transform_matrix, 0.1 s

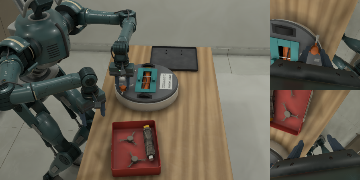R 460 -276 122, 0 0 -100, -45 -89 0, 80. L 459 -6 95, 0 -1 -100, -95 -30 0, 38. Base. Camera 1051 -1088 1036, -35 71 -62, 91 42 -3
right matrix: 0.893 -0.450 -0.001 0.460 -0.450 -0.893 0.000 -0.276 -0.001 0.001 -1.000 0.122; gripper: 0.080
left matrix: 0.303 -0.953 0.001 0.459 -0.953 -0.303 -0.015 -0.006 0.014 0.003 -1.000 0.095; gripper: 0.038
base: 0.000 0.000 0.000

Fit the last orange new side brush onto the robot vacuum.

right matrix: 0.893 -0.450 -0.001 0.460 -0.450 -0.893 -0.001 -0.276 -0.001 0.002 -1.000 0.122
left matrix: 0.303 -0.953 0.001 0.460 -0.953 -0.303 -0.015 -0.003 0.014 0.003 -1.000 0.095; gripper: 0.000
